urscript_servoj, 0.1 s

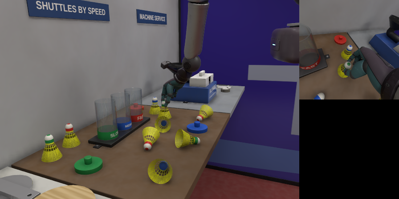R joints 20 71 -10 95 -7 -27 47, 563 -241 869, 26 20 -95, 60 -80 0, 14, tips 15 27 125, 15 68 126, 6 43 74, -10 40 66, -21 39 60. Torso joints 870. Base. Camera 229 798 1172, 35 -90 -25, -93 -36 -4
servoj([0.3540, 1.2479, -0.1718, 1.6522, -0.1163, -0.4705, 0.8141])
rq_move(218)
set_thumb([0.015, 0.027, 0.125])
set_index([0.015, 0.068, 0.126])
set_middle([0.006, 0.043, 0.074])
set_ring([-0.010, 0.040, 0.066])
set_little([-0.021, 0.039, 0.060])
set_torso([0.870])
set_base([0.000, 0.000, 0.0000])

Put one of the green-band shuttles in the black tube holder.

servoj([0.3515, 1.2540, -0.1737, 1.6481, -0.1148, -0.4725, 0.8157])
rq_move(231)
set_thumb([0.015, 0.030, 0.125])
set_index([0.015, 0.065, 0.126])
